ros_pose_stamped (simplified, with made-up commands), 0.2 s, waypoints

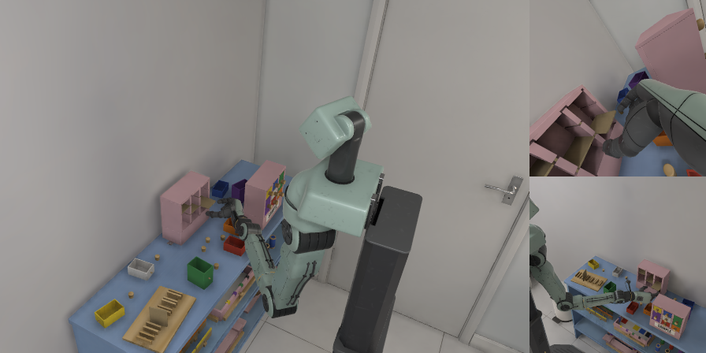R 585 -479 118, 94 -6 -33, -7 -100 -2, 47, tips 19 11 149, 20 101 150, 8 52 89, -14 49 80. Base. Camera -113 918 1375, 27 -77 -57, -92 -38 8
pose: {position: {x: 0.5847, y: -0.4793, z: 0.1179}, orientation: {x: 0.814, y: -0.032, z: 0.579, w: 0.011}}
gripper: {position: 0.0466}
thumb: {thumb_x: 0.0191, thumb_y: 0.0110, thumb_z: 0.1487}
index: {index_x: 0.0196, index_y: 0.1012, index_z: 0.1501}
middle: {middle_x: 0.0079, middle_y: 0.0521, middle_z: 0.0892}
ring: {ring_x: -0.0135, ring_y: 0.0486, ring_z: 0.0797}
base: {forward: 0.0000, left: 0.0000, turn_left: 0.000}

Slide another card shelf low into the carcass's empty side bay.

pose: {position: {x: 0.5805, y: -0.4579, z: 0.1178}, orientation: {x: 0.815, y: -0.015, z: 0.579, w: -0.002}}
gripper: {position: 0.0467}
thumb: {thumb_x: 0.0191, thumb_y: 0.0108, thumb_z: 0.1487}
index: {index_x: 0.0198, index_y: 0.1010, index_z: 0.1501}
middle: {middle_x: 0.0080, middle_y: 0.0523, middle_z: 0.0888}
ring: {ring_x: -0.0135, ring_y: 0.0486, ring_z: 0.0798}
